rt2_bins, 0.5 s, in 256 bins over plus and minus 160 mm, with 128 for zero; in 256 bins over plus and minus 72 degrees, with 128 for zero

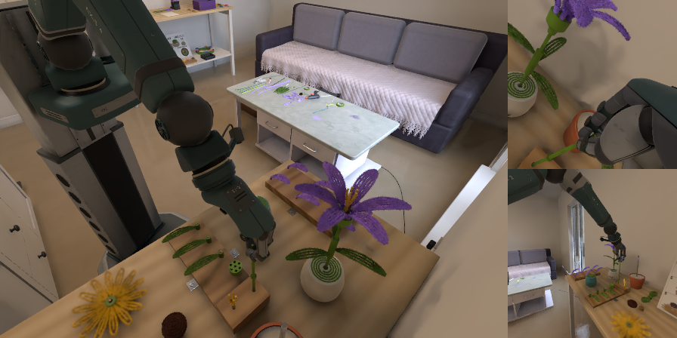R 704 -189 1050, 1 0 -100, 95 -30 1, 0, tips 16 42 123, 21 52 124, 4 51 124. Base. Camera 823 -403 1443, -35 66 -66, 88 47 -1

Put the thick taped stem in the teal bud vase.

0 128 128 147 128 128 128 255 128 128 128 128 128 128 128 128 128 128 128 128
